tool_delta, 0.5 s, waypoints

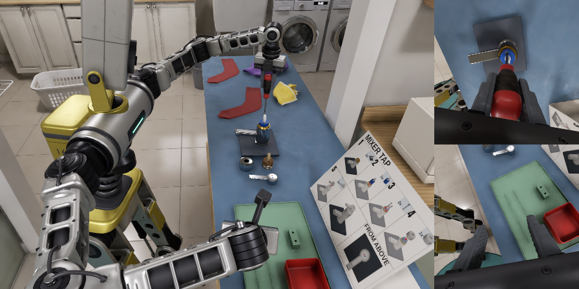R 76 606 456, 13 71 69, 98 -1 -18, 55. L 199 597 1145, 0 100 0, 93 0 -36, 29. Base. Camera 882, 0 62 79, 100 0 0

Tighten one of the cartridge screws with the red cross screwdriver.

R500500500500500501500 L500500505499499439490 B499500500
